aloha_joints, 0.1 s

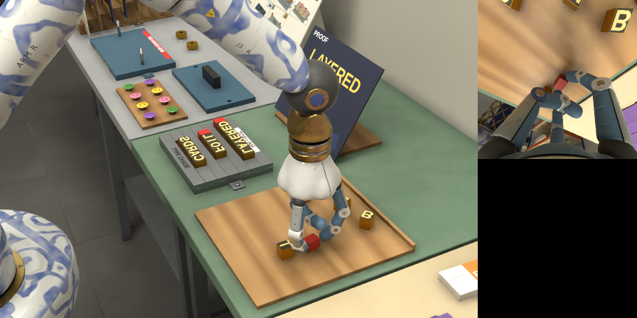R joints 24 39 -13 97 12 45 63, 472 -270 26, 0 0 -100, -26 -97 0, 36, tips 0 28 102, 22 12 147, -21 13 147. Torso joints 539. Base. Camera -186 -734 689, 62 56 -54, 65 -76 -4
[0.421, 0.687, -0.219, 1.686, 0.202, 0.790, 1.094, 0.25, 0.000, 0.028, 0.102, 0.022, 0.012, 0.147, -0.021, 0.013, 0.147, 0.539, 0.000, 0.000, 0.000]

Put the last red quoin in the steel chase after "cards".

[0.421, 0.686, -0.220, 1.687, 0.202, 0.790, 1.094, 0.24, 0.000, 0.028, 0.103, 0.018, 0.010, 0.147, -0.018, 0.011, 0.147, 0.539, 0.000, 0.000, 0.000]
